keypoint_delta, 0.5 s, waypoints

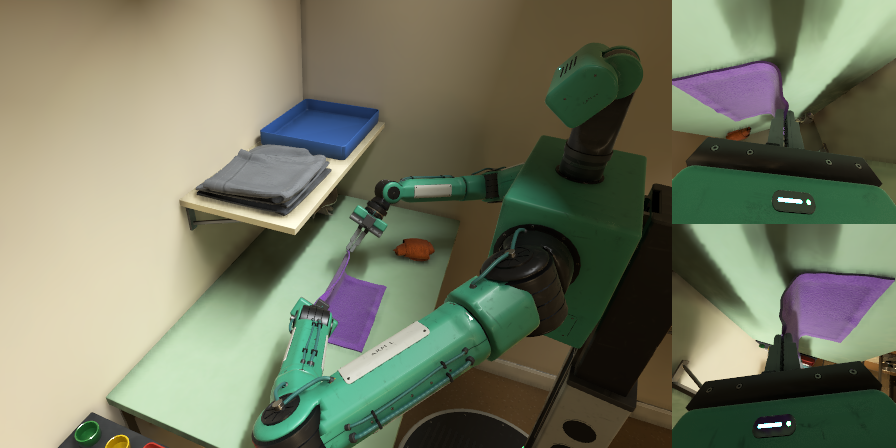R 60 819 1074, -55 69 -47, 84 43 -34, 2. L -40 854 828, -1 64 77, -84 -42 34, 3. Base. Camera 953, 1 56 83, 100 -2 0

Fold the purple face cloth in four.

R544512481496497506488495509 L538507487493501498485498501 B500500500
